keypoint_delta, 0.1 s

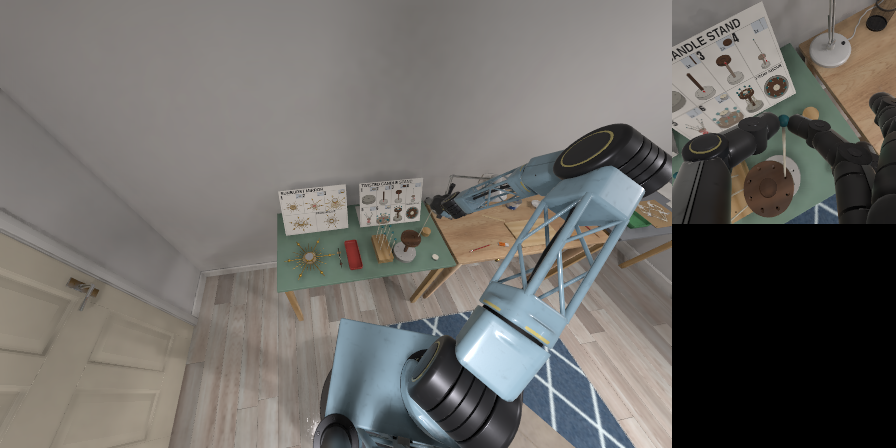R 514 858 778, 14 73 67, 92 16 -37, 7, tips 0 -17 175, 30 95 176, 0 13 178, -30 95 176. Base. Camera 2012, 0 79 61, 100 0 0

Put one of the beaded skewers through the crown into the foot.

R497508495507501497495498502t500512495i500501500m500481491r500500500 B500500500
